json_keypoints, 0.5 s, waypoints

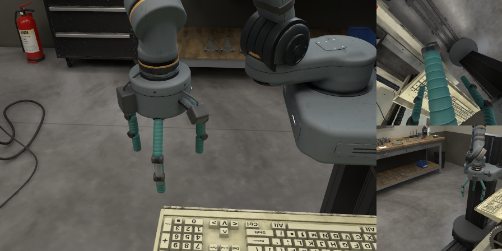R 411 210 99, -1 -1 -100, 0 -100 1, 128. Camera 325 730 573, 7 -80 -59, -100 -7 -1
{"arm": {"points": [412.1, 210.7, 219.4, 411.2, 283.5, 98.7, 411.5, 135.5, 100.1]}}

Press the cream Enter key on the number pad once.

{"arm": {"points": [401.8, 225.1, 191.5, 400.9, 299.0, 71.4, 401.7, 151.0, 71.6]}}
